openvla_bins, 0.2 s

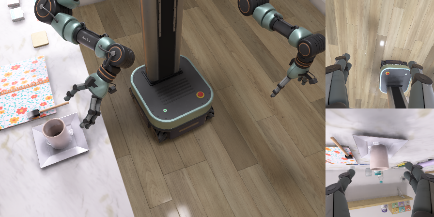R -283 7 978, -65 72 24, 59 67 -45, 113, tips 0 -66 145, 12 65 147, -12 64 146. L 513 -87 1213, 1 54 84, -88 39 -25, 126, tips 0 75 145, 12 -74 147, -12 -74 147. Camera 1685, 0 -55 -84

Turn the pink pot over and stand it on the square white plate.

129 127 128 128 128 128 229 128 128 128 128 128 128 128 128 128 128 128 128 128 128 128 255 128 128 128 128 128 128 128 128 128
